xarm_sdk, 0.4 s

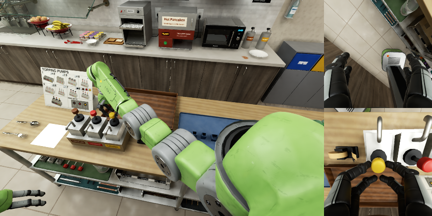R 696 -134 227, 0 0 -100, 68 73 0, 29, tips 19 -21 147, 18 23 146, -18 11 143, -18 -9 143. L 470 319 189, 0 0 -100, 0 -100 0, 126, tips 18 74 147, 18 -74 147, -18 -74 147, -18 74 147. Base. Head -35 45. Camera 102 -46 804, 58 -41 -71, -57 -82 0
right.set_servo_cartesian([696.4, -133.7, 227.1, -179.8, -0.1, 137.0])
right.set_gripper_position(192)
right.move_thumb(19.1, -21.3, 146.7)
right.move_index(18.4, 23.2, 146.5)
right.move_middle(-18.4, 10.6, 143.2)
right.move_ring(-18.4, -9.1, 143.1)
left.set_servo_cartesian([469.5, 318.7, 189.0, -179.9, 0.0, -0.1])
left.set_gripper_position(850)
left.move_thumb(18.4, 74.0, 146.6)
left.move_index(18.4, -74.1, 146.5)
left.move_middle(-18.4, -74.1, 146.5)
left.move_ring(-18.4, 74.1, 146.5)
base.move(0.0, 0.0, 0.0)
head.move(-35.0, 45.0)

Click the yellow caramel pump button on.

right.set_servo_cartesian([696.5, -132.8, 226.9, -179.8, 0.0, 137.0])
right.set_gripper_position(268)
right.move_thumb(19.1, -27.4, 146.7)
right.move_index(18.4, 28.1, 146.5)
right.move_middle(-18.4, 24.9, 145.8)
right.move_ring(-18.4, -24.3, 145.7)
left.set_servo_cartesian([469.4, 318.7, 189.1, -179.9, 0.0, -0.1])
base.move(0.1, 0.1, 0.0)
